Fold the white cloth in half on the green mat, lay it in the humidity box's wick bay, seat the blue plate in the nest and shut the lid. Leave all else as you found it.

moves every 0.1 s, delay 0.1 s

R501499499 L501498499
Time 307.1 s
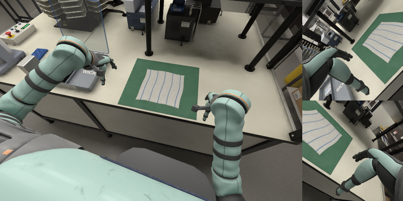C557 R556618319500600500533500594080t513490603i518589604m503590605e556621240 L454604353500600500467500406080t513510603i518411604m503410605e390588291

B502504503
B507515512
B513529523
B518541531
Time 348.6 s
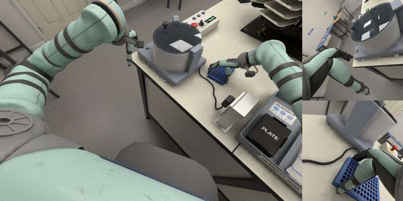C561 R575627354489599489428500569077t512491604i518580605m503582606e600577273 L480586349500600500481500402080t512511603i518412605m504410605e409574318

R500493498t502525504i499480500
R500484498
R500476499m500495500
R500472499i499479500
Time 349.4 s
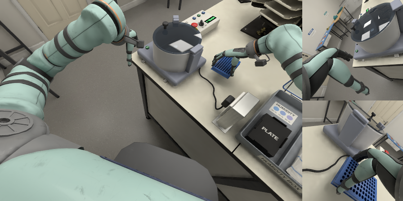C561 R575611355489599489428500569077t513491604i518580605m503582606e604569274 L480586349500600500481500402080t512511603i518412605m504410605e409574318

R499494508
hold
R500498499
hold
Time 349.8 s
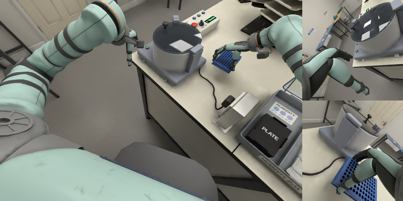C561 R575609358488599488428500569077t513491604i518580605m503582606e602568276 L480586349500600500481500402080t512511603i518412605m504410605e409574317

hold
hold
hold
hold
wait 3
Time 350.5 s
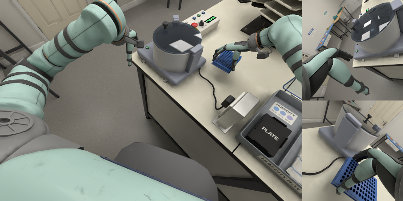C561 R575609358489599488428500569077t513491604i518580605m503582606e602568276 L480586349500600500481500402080t512511603i518412605m504410605e409574318

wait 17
B496496499
B489487496
B481477493
B474469491
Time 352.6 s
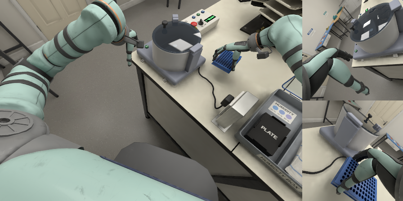C561 R576609357489599488428501569077t513491604i518580605m503582606e605568271 L481586348501600500481500402080t512511603i518412605m504410605e412574314

B467462489
B463457487
B460454486
B459453486
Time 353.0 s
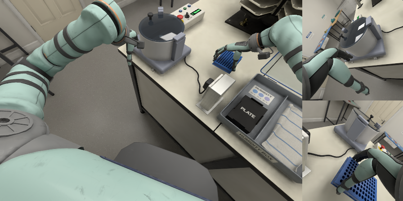C561 R575609358488599489428499569077t513491604i518580605m503582606e604568272 L480585349500600501481501402080t512511603i518412605m504410605e411574315

B460455486
B463458487
B468463489
B474469491
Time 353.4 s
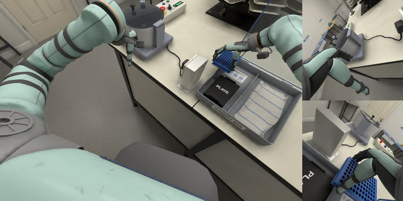C560 R575609358488599489428499569077t513491604i518580605m503582606e602568274 L480585350500600501481501402080t512511603i518412605m504410605e410575317

B481478493
B489487496
hold
hold
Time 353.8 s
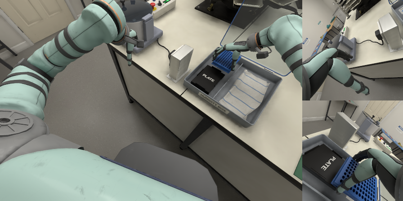C560 R575609359488599489428499569077t513491604i518580605m503582606e600568278 L480585350500600501481501402080t512511603i518412605m504410605e408575319

hold
hold
hold
hold
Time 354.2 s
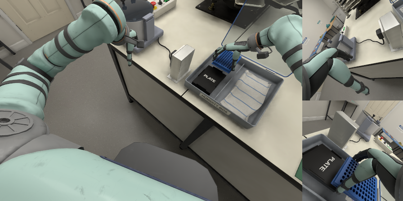C561 R575609358489599488428500569077t513491604i518580605m503582606e602568275 L480586349500600500481500402080t512511603i518412605m504410605e409574317

hold
hold
hold
hold
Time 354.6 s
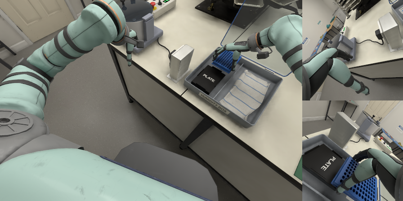C561 R575609358488599489428500569077t513491604i518580605m503582606e601568276 L480586349500600500481500402080t512511603i518412605m504410605e409574318

R500498498
hold
hold
Rt500525503i499478499m501496499
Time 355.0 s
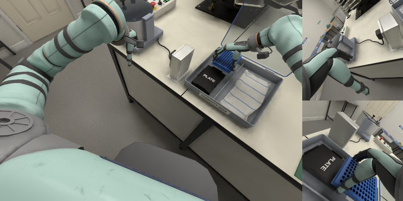C561 R575609358489599489428500569077t513491604i518580605m503582606e602568276 L480586349500600500481500402080t512511603i518412605m504410605e409574318

hold
hold
Rt501524504i499480500
hold
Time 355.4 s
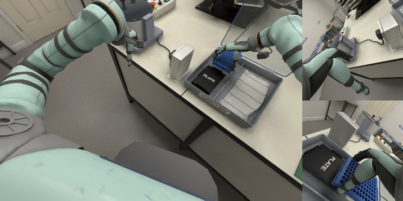C561 R575609358489599488428500569076t512491604i518579605m504581605e602568276 L480586349500600500481500402080t512511603i518412605m504410605e409574318

Rt502525504i499479500
Rt502523504i499480500m500497500
Rt502521504i499481500m500498500
hold
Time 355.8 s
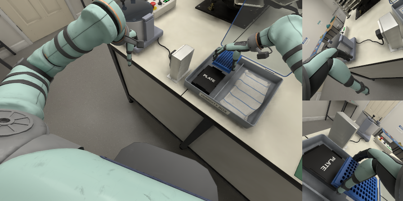C561 R575609358489599489428500569077t512491604i518580605m504581605e602568276 L480586349500600500481500402080t512511603i518412605m504410605e409574318

Rt502520504
hold
Ri499482500
Rt501520504
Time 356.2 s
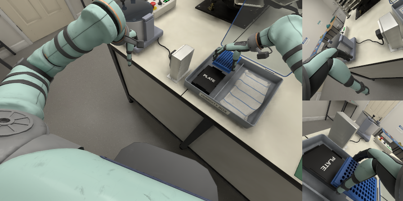C561 R575609358489599488428500569077t513491604i518580605m504582605e602568276 L480586349500600500481500402080t512511603i518412605m504410605e409574318

hold
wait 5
Rt500519503
R499498498
R493498493501500499500
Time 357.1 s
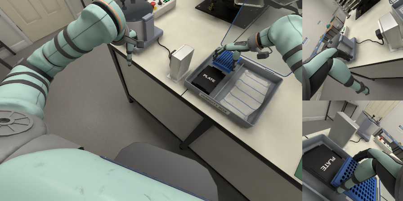C561 R575609358489599489428500569077t513491604i517580605m504582605e602568276 L480586349500600500481500402080t512511603i518412605m504410605e409574318

R485499487501500498500t500522504i500480500
R476500479502501497500t501520503i500481500
R470499474503501496500t501516503i499484500m500499500
R469500474502500497500t501520503i499482500m500498500
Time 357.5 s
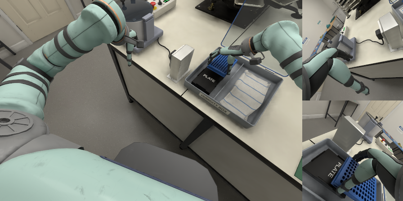C561 R565610350493599492429501570077t512491604i518579605m504582605e607571269 L480586349500600500481500402080t512511603i518412605m504410605e409574318

R471501476502500497500t501523504i499480500m500497501
R478504482t502524504
R486507488501500499500t501519503i499483500m500498500
R493511494t502521504i499481500m500497500
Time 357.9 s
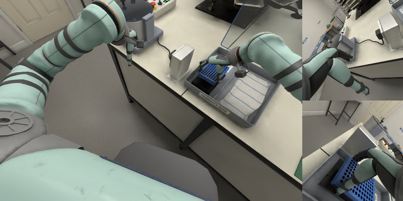C561 R556612343497600494429502570077t513491604i518580605m504582606e609574266 L480586349500600500481500402080t512511603i518412605m504410605e409574318

R498514497
R500513498t501523504i500480500
R500509499t501522504
R500507499
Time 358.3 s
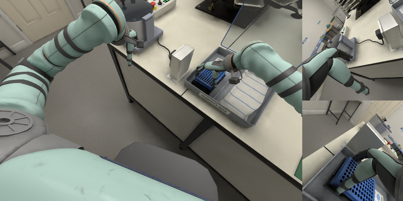C561 R555618342497600494429502570077t513491604i518579605m504581606e608577265 L480586349500600500481500402080t512511603i518412605m504410605e409574318

R500506499t501520504i499481500
R500503499
hold
hold
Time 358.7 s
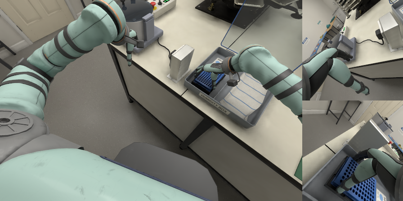C561 R555620342497600494429502570078t513490603i518580605m504581606e608578265 L480586349500600500481500402080t512511603i518412605m504410605e409574318

hold
hold
R501499499
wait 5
Rt500516504i499485501m499499500
Rt500506502i500494501m500499500
Rt500499500i500501500m500501500
Ri500501500
Rt500499500i500502500m500502500
Rt500498499i500502500m500503500
Rt500495498i500505500m500507500
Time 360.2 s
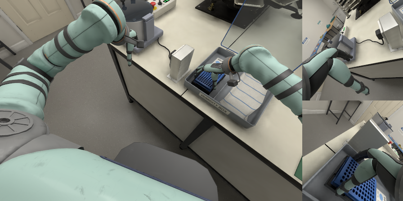C561 R555620342497600494429502570080t513488603i518583605m504584606e608578265 L480586349500600500481500402080t512511603i518412605m504410605e409574318

Rt500495497i500509498m500507499
Rt500499499i500507498
Rt500502501i500503499
Rt500504502m500501500
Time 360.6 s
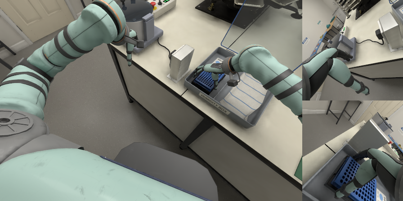C561 R555620342497600494429502570080t513485601i518591603m504590605e608578265 L480586349500600500481500402080t512511603i518412605m504410605e409574318

R500490498
R500480498
R500474499
R500473499
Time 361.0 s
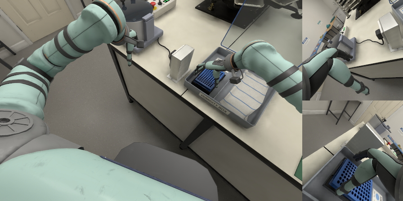C561 R555613342497600494429502570080t513488603i518591604m504591605e609574266 L480586349500600500481500402080t512511603i518412605m504410605e409574318

R500482499
R499492499
hold
hold
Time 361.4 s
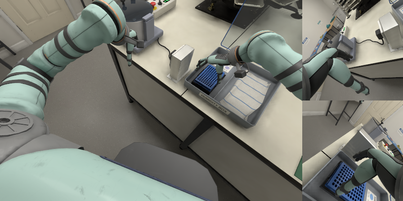C561 R555609342497600494429502570080t513488603i518591604m504591605e610572266 L480586349500600500481500402080t512511603i518412605m504410605e409574318

hold
hold
hold
hold
R500499499
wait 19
R503490499t500504501i500497501m500496500
R505479500t500509502i500492502m500491501
